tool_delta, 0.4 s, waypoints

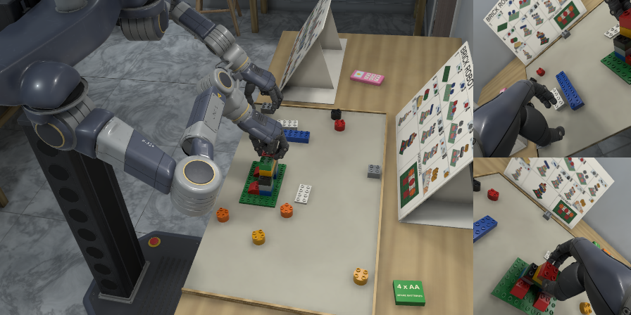R 3 863 978, 0 100 0, 98 0 -22, 25, tips 14 27 124, 23 67 125, 5 67 125, -10 43 56, -22 42 51. L -5 890 1210, 0 100 0, -97 0 24, 44, tips 15 -17 124, 23 -76 126, 7 -76 125, -10 -40 66, -22 -39 59. Base. Camera 976, -6 67 74, 100 9 0

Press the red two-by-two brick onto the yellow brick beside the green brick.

R500500511501500500485t505535486i499483494m501483493r500500500l500500500 L500499500500500500501t500501500i500499500m500500500r500500500l500500500 B500500500
